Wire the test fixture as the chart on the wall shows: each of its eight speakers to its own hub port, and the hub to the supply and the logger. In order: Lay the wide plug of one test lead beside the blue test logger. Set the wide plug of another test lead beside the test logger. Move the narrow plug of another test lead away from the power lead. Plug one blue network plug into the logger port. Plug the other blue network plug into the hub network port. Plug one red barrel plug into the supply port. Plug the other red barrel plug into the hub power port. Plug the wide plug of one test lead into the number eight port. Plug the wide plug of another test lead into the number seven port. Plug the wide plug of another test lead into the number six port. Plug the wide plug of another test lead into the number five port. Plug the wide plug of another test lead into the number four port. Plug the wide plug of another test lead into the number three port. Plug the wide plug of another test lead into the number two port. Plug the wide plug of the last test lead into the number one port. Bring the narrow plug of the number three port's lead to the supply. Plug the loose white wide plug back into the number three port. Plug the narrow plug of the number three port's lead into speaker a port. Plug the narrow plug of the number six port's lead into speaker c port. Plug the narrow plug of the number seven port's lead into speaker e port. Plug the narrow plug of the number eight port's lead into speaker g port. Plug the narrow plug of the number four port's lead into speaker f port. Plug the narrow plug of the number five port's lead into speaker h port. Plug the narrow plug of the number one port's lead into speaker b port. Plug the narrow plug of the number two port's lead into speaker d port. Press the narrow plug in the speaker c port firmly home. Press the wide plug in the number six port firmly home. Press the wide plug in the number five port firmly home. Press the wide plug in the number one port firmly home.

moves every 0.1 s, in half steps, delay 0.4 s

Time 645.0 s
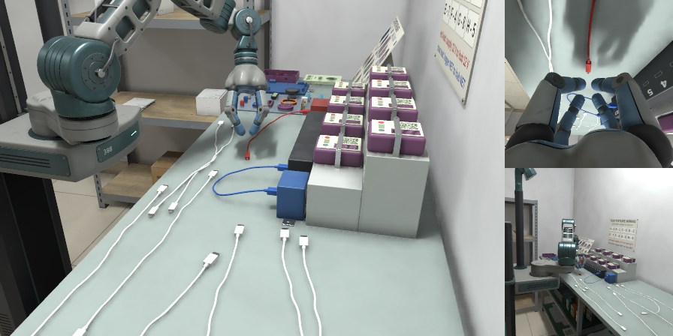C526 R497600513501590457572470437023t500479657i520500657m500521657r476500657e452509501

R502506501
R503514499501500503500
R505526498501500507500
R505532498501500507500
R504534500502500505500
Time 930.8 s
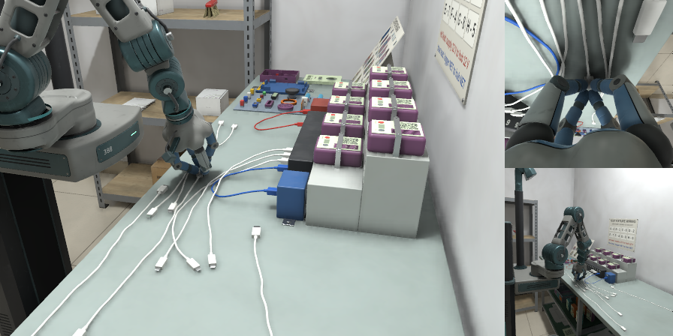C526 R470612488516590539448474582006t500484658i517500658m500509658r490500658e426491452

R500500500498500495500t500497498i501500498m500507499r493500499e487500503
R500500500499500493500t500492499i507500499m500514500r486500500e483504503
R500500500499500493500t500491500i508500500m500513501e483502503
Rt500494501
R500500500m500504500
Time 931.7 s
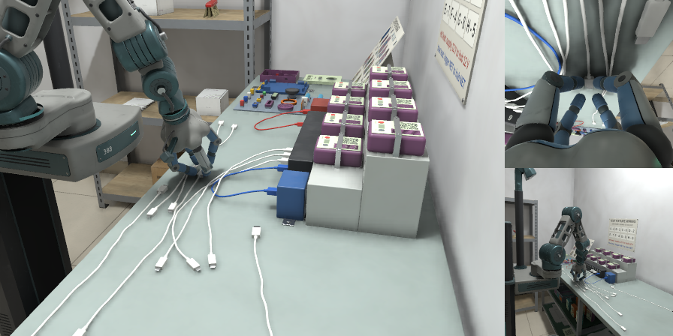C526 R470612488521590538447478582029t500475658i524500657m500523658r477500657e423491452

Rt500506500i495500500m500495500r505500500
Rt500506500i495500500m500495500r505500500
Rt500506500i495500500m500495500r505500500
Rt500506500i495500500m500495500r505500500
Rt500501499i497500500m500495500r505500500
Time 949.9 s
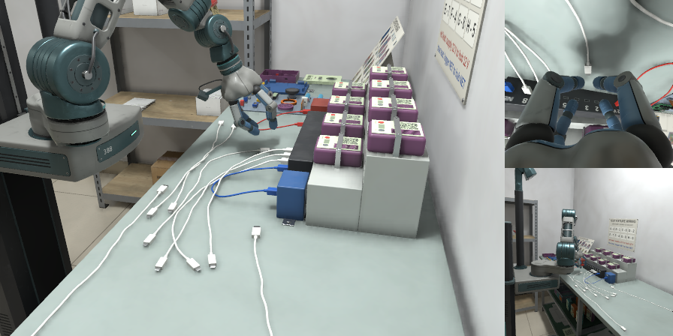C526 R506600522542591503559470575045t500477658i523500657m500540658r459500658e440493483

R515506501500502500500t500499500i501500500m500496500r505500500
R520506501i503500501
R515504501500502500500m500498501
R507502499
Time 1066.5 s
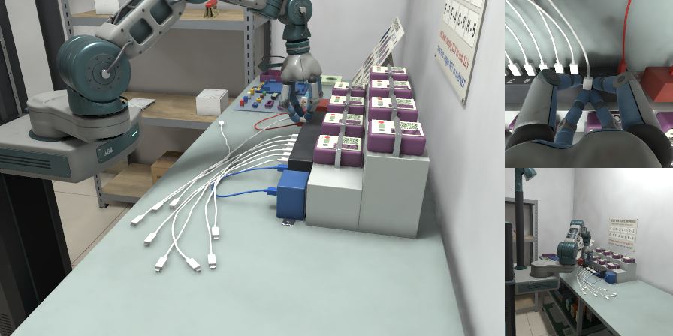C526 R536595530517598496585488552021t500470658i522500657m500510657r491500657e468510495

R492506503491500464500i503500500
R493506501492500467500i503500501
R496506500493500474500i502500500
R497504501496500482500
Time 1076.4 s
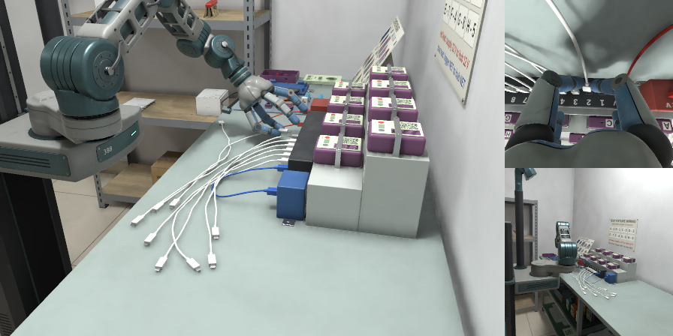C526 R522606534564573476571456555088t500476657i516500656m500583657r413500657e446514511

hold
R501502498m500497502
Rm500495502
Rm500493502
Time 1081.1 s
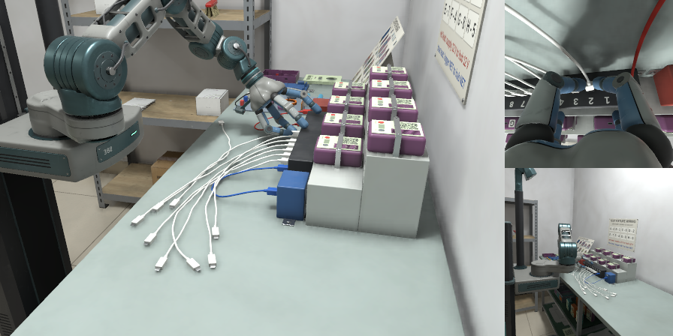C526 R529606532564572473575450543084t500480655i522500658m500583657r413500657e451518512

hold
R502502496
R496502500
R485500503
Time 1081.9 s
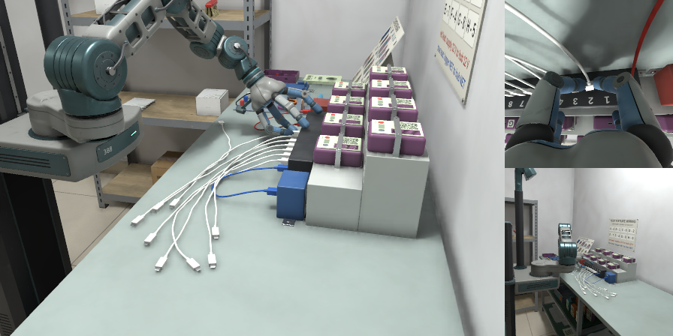C526 R529606532564572473575450542083t500481655i522500658m500583657r413500657e450517512

R482500504
hold
hold
hold
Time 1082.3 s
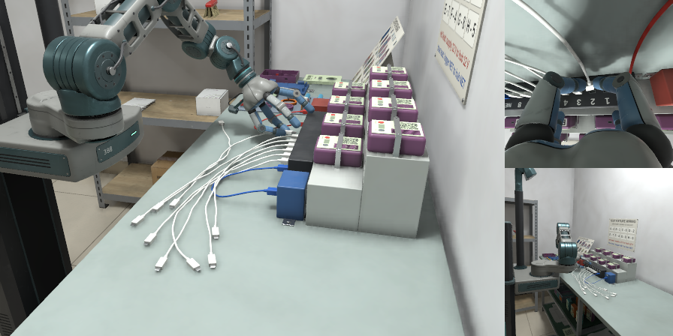C526 R523606533564572473575449542083t500481655i522500658m500583657r413500657e447516512

R495500502
R487500504
R477498506
R470496507502498501500
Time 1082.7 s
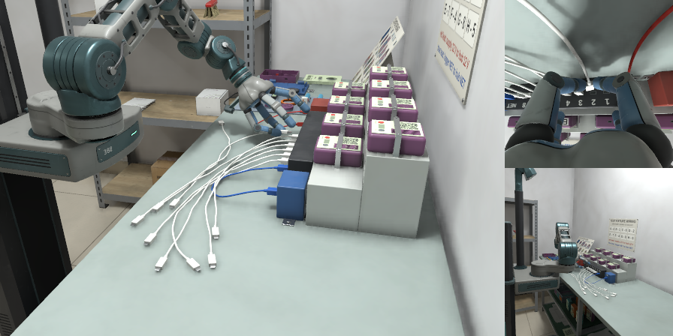C526 R521606534564572473575449543083t500481655i522500658m500583657r413500657e446516513

R469490509502492505500
R470482510502486510500
R474480511503480515500e483468462
R479484510504474518500e486468452
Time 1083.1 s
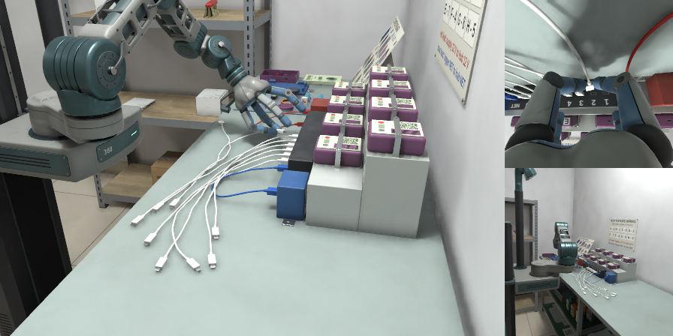C526 R517606535564572474575449543083t500481655i522500658m500583657r413500657e443515513

R485496508502472521500
R487508509502470521500
R489520508502472521500
R491524504503476517500
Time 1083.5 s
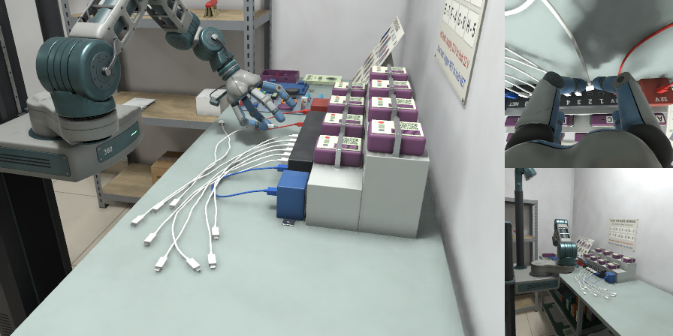C526 R512603538561578482573454550083t500481655i522500658m500583657r413500657e441510508

R495526502501484512500
R496524503500490509500
R499522502
R500518500
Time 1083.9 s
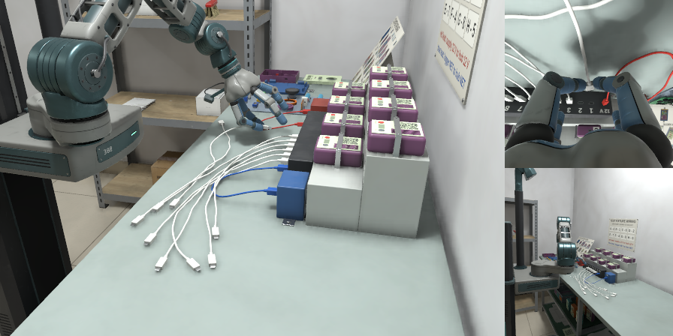C526 R508605540551586495567464565083t500481655i522500658m500583657r413500657e441506501

R500514500
R500508500
R500504500
hold
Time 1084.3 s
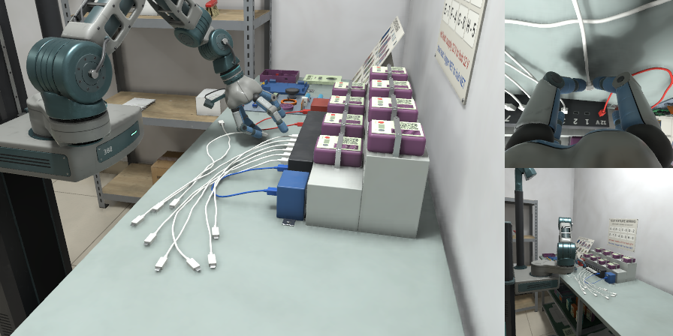C526 R508611540546589498565467569083t500481655i522500658m500583657r413500657e443507500

hold
hold
Rt500496500i504500500
Rt500494500i506500500
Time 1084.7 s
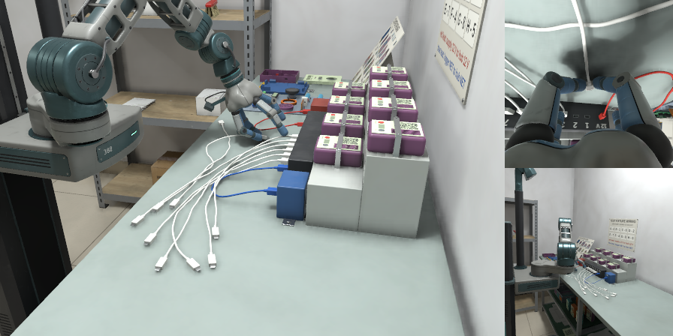C526 R508612540546589498565467569083t500481655i522500658m500583657r413500657e444508500

Rt500493500i506500500
Rt500497500i503500500
Rt500500501i499500499
Rt500501502
Rt500500502
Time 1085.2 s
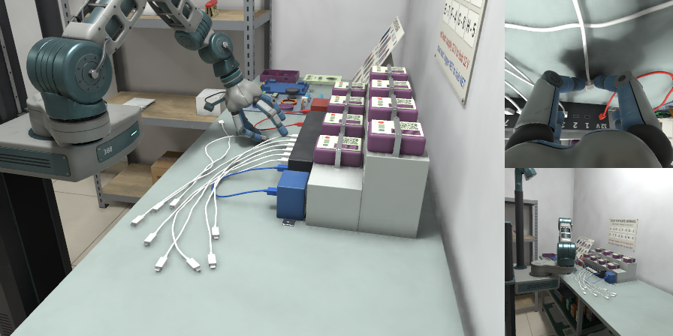C526 R508612540546589498565467569087t500477655i526500658m500583657r413500657e444508500

Ri499500500
Rt500499501
hold
hold
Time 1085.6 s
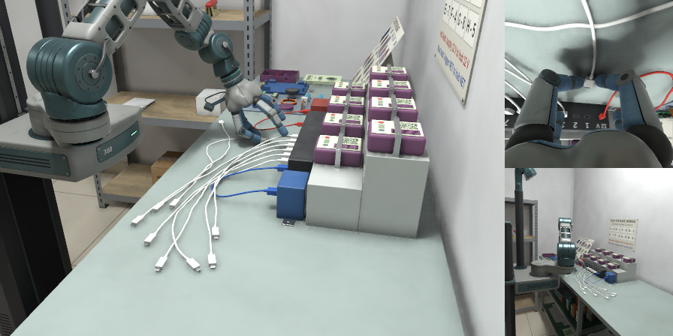C526 R508612540546589498565467569089t500475656i527500657m500583657r413500657e444508500

R500496500t500503500i497500500m500496500r504500500
R500492500m500487500r512500500
R500488500r512500500
R500482500m500488500r512500500
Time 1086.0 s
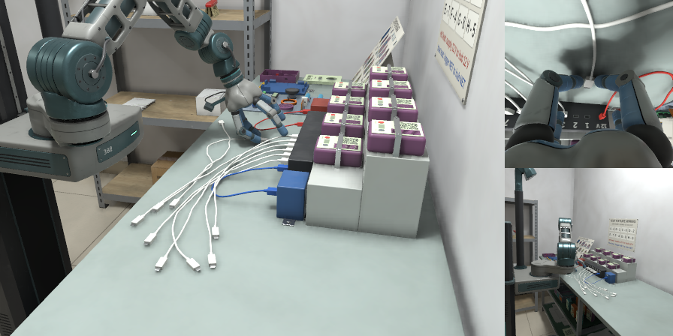C526 R508612540546589498565467569090t500474657i527500657m500583657r413500657e444508500

R500472500501500503500m500488500r512500500
R501462498500500504500m500488500r512500500
R501458498500500504500m500488500r512500500
R500460500500500504500m500488500r512500500
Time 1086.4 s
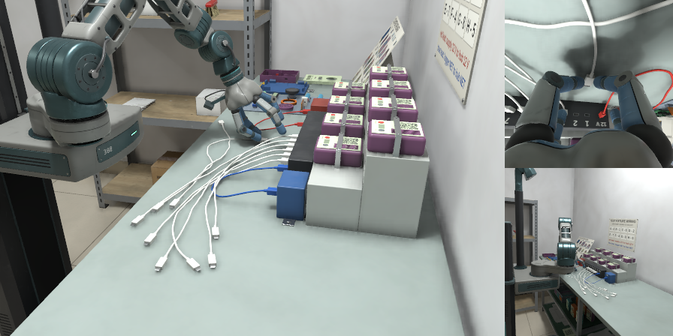C526 R508610540547588498565467569076t500477657i524500657m500572657r424500657e443506500

R500468500500500504500m500488500r512500500
R500478500500500504500m500488500r512500500
R502490501m500488500r512500500
Rm500488500r512500500
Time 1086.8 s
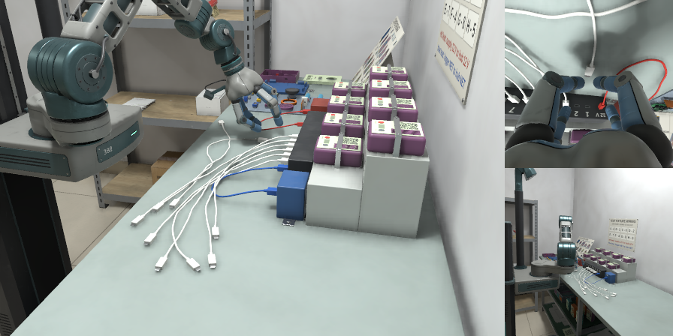C526 R508603540544590499565469569062t500477657i524500657m500558657r438500658e442502496

R500500500m500488500r512500500
Rm500488500r513500500
Rm500488500r513500500
Rm500489500r513500500
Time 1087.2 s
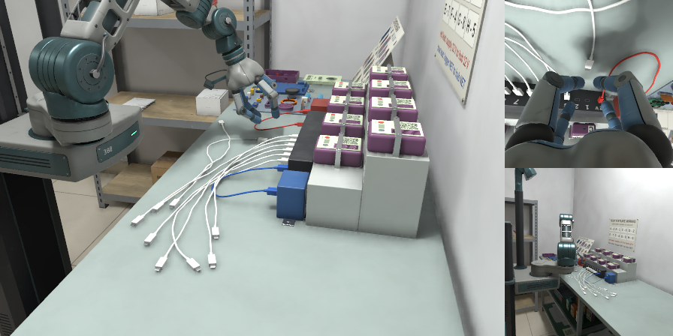C526 R508599540542591499566470569048t500477657i524500657m500543658r453500658e442501495

Rm500495500r507500500
R500500500500502500500t500499500i501500500m500497500r506500500
R500502500500506500500
R500504500500510500500
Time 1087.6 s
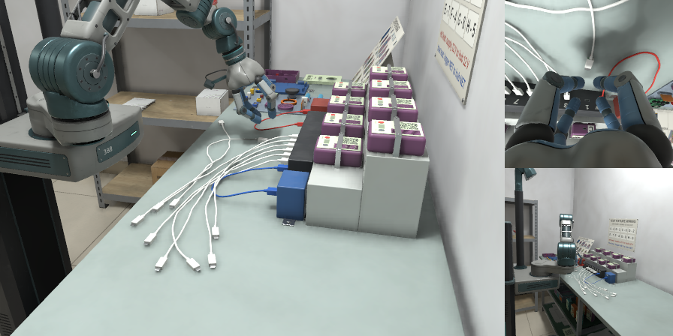C526 R508598540542591499566470569033t500477657i524500657m500529658r468500658e442501495

R502506501500516500500
R504508502500522500500
R503510504500526500500
R501508503500524500500
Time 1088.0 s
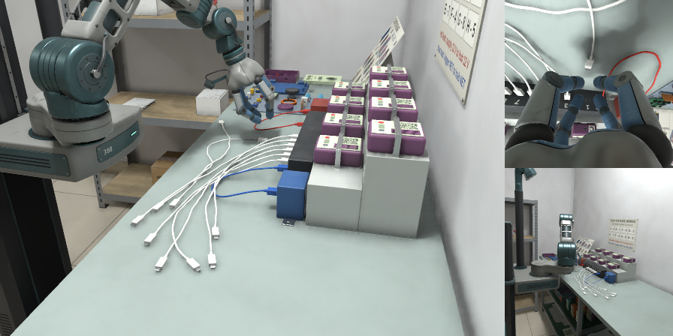C526 R508599540542591498568470567030t500476657i524500657m500525658r475500658e443501496

R502504501500516500500
R501504498500510500500
hold
hold
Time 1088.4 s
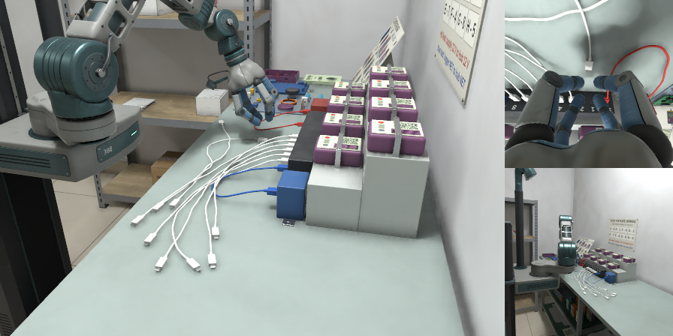C526 R508601540541591491578470555030t500476657i525500657m500524658r476500658e444504501

R499506502496498500500
R499514502493498501500e503516515
R499524502489498503500e507524522
R500532500487498503500
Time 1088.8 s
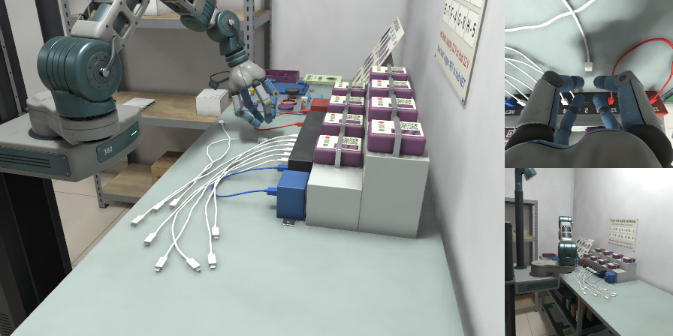C526 R508601540540591488582470550030t500476657i525500657m500525658r476500658e445504502

R500536500490498502500
R502534501493498501500
R500526500
R500518500
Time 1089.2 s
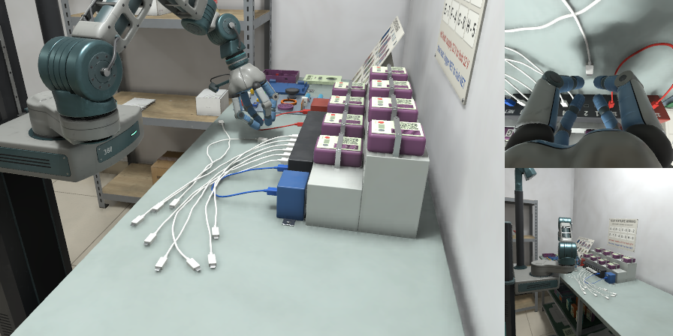C526 R508604540539591484581474552030t500476657i525500657m500524658r476500658e446507504

R498510499
R500504500
R500502500
hold
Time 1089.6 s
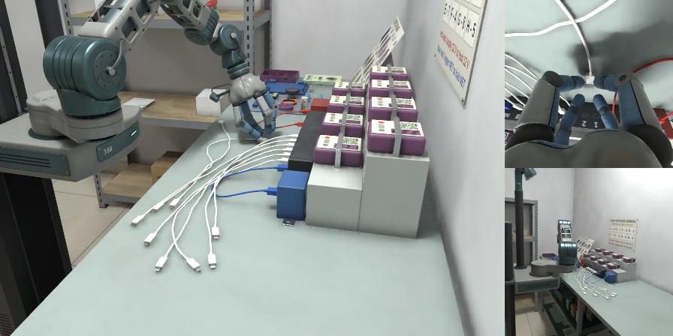C526 R508611540539590480581478554030t500476657i525500657m500524658r476500658e448512509

hold
hold
Rt500505500i495500500m500495500r506500500
hold
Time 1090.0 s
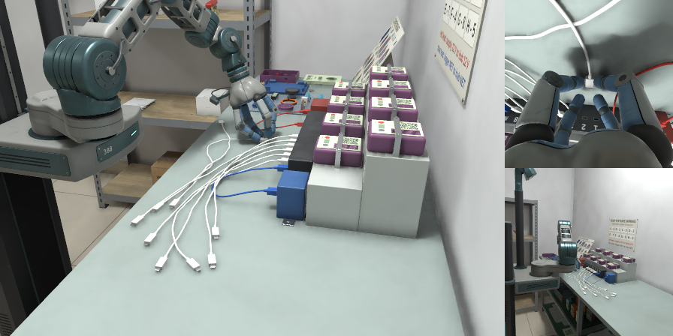C526 R508612540539590480581477554030t500476657i525500657m500524658r476500658e448512509

Rt500505500i495500500m500494500r506500500
Rt500505500i495500500m500494500r506500500
Rt500505500i495500500m500494500r506500500
Rt500505500i495500500m500494500r506500500
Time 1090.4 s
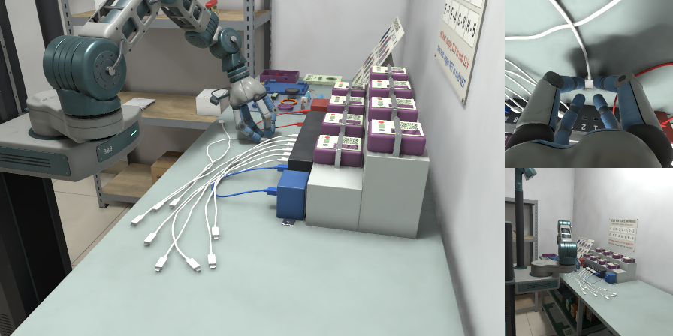C526 R508612540539590480581477554023t500480658i521500658m500521658r480500658e448512509

Rt500500499i494500500m500494500r506500500
Rt500500499i499500500m500494500r506500500
Rm500494499r506500499
Rt500502499i497500498m500497498r503500498
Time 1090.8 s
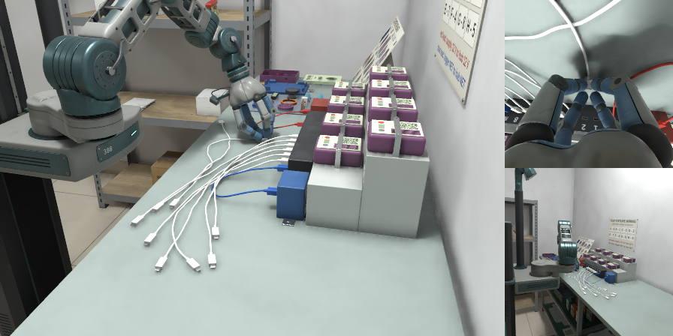C526 R508612540539590480581477554012t500484658i517500658m500514658r487500658e448512509

Rt500505498i492500497m500493496r507500496
Rt500508496i488500494m500489493r512500493
Rt500510495i485500493m500486492r514500492
Rm500487493
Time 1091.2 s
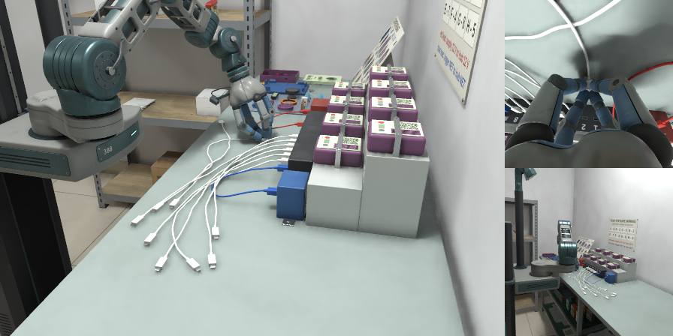C526 R508612540539590480581477554010t500482658i516500658m500511659r490500659e448512509

Rt500508496i487500494m500489494r511500494
Rt500506497i491500496m500493496r507500496
Rt500505498i492500496m500494497r506500497
hold
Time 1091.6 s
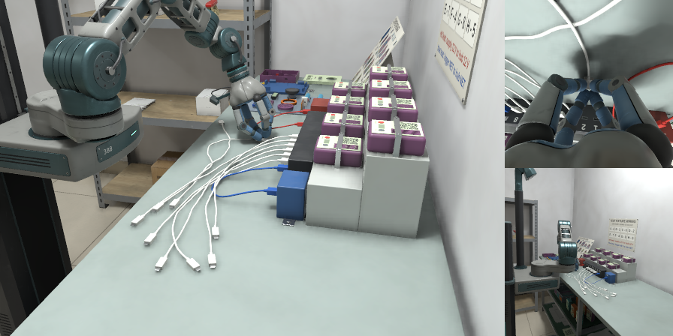C526 R508612540539590480581477554009t500482658i515500658m500510657r491500658e448512509

hold
R500498500
R500494500
R500482500
R500472500
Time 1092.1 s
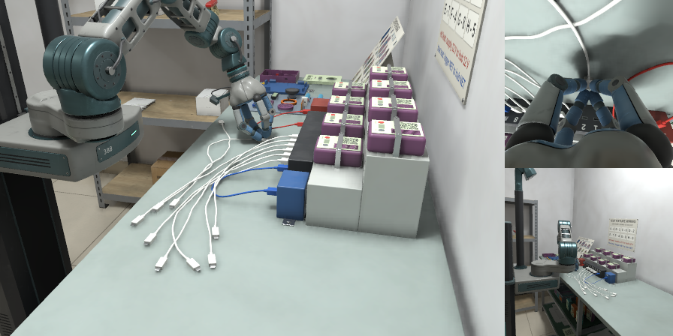C526 R508612540539590480581477554010t500482658i515500658m500511658r491500658e448512509

R505454498501500503500
R514438494502502505500
R531426489506502510500
R545424483511500514500t500506497
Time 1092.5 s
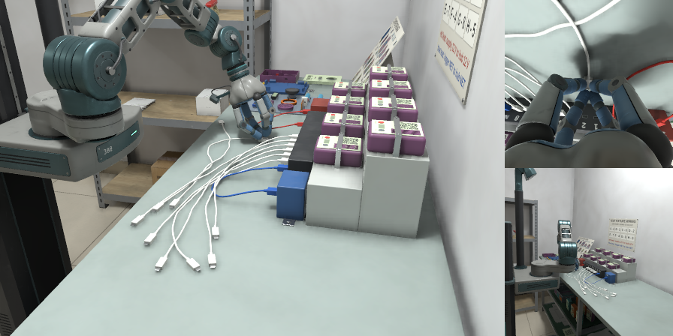C526 R508611540539590480581477554010t500482658i514500658m500511658r491500658e448511509

R559432476514498521500t500507497i491500496m500492496r508500496
R568448472515498523500t500508496i490500495m500491495r510500495
R574472473515500523500t500509496i489500494m500489494r511500494
R574494475514500521500i488500494m500488494r512500494e564530476
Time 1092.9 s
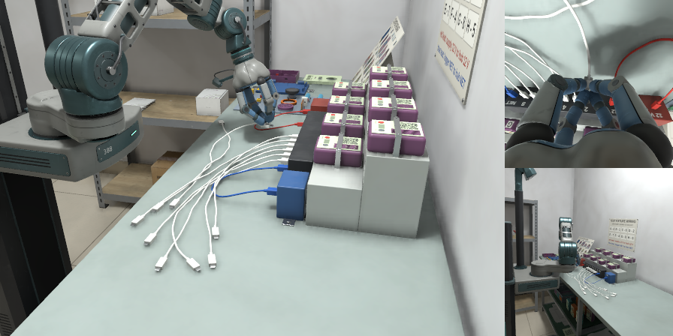C526 R512596539534593483582480553010t500482658i514500658m500511658r491500658e450504502

R561514477509498513500t500510495i486500493m500487493r513500493
R548526482
R530528490502500501500t500509496i488500494m500489494r511500494
R518524496t500507497i493500496m500493496r507500496
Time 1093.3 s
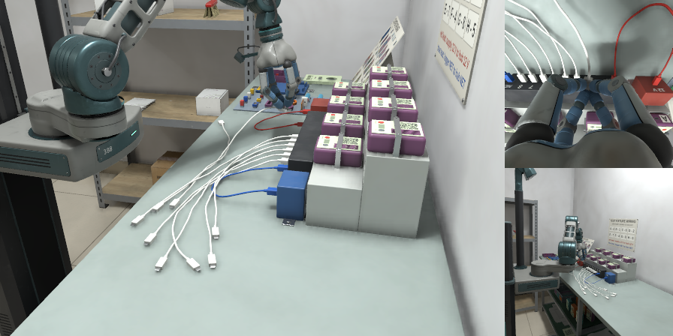C526 R524587534520598492584487552010t500482658i514500658m500511657r491500658e459503496

R508518497t500506497i494500497m500494497r506500497
R502512501
R499508502
R498506499
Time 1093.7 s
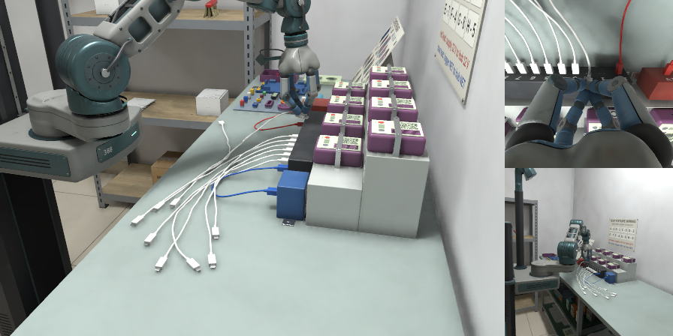C526 R535592531513599496585491552010t500482658i513500658m500510657r491500658e469510495

Rt500507497i492500496m500492496r507500496
R500506500t500508497i491500496m500491496r509500495
Ri490500495m500490495r510500495
Rt500509496i488500494m500489494r511500494
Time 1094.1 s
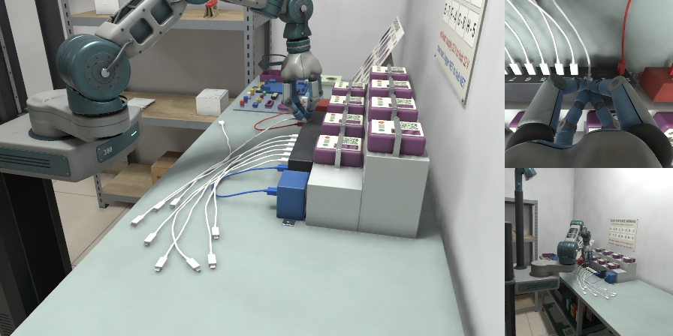C526 R536594530514599496585490552010t500482658i514500658m500511658r491500658e469511495

Rt500510495i487500493m500488493r512500493
Rt500497499i502500500m500487493
Rr512500493
Ri502500500
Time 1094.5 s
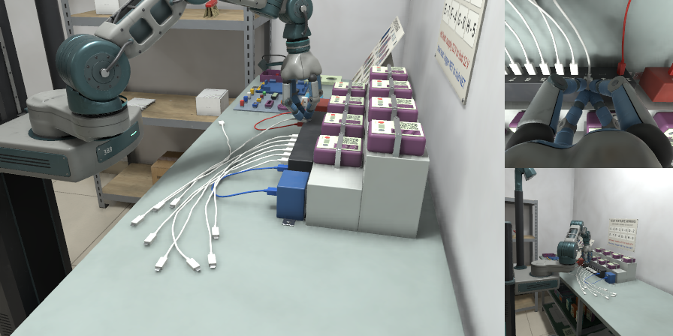C526 R536594530514599496585490552010t500482658i514500658m500511658r491500657e469511495

Rt500497499i502500500
Rt500497499i502500500
Rt500496500i502500500
Rt500494501i502500500
